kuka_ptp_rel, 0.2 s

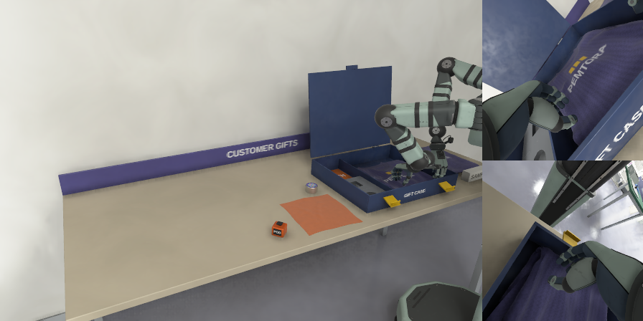R joints 110 5 27 126 12 -1 -132, 267 -92 76, 22 -17 -96, -75 60 -28, 28, tips 12 21 104, 18 58 105, 4 64 106, -11 58 102. L joints 87 23 13 132 -60 62 -103, 344 97 76, 14 -8 -99, -89 43 -16, 24, tips 13 -21 104, 18 -58 105, 4 -58 105, -11 -58 102. Torso joints 832. Base. Camera -264 1610 813, 68 -61 -40, -67 -74 -1

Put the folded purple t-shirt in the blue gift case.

R: PTP_REL {A1 -0.01, A2 0.00, A3 -0.01, A4 -0.07, A5 -0.01, A6 -0.08, A7 -0.02}
R: GRIP(25.7)
R: SET_middle({middle_x 0.3, middle_y -3.0, middle_z 0.1})
L: PTP_REL {A1 -0.13, A2 0.05, A3 -0.05, A4 0.14, A5 -0.50, A6 0.01, A7 -0.54}
L: GRIP(24.2)
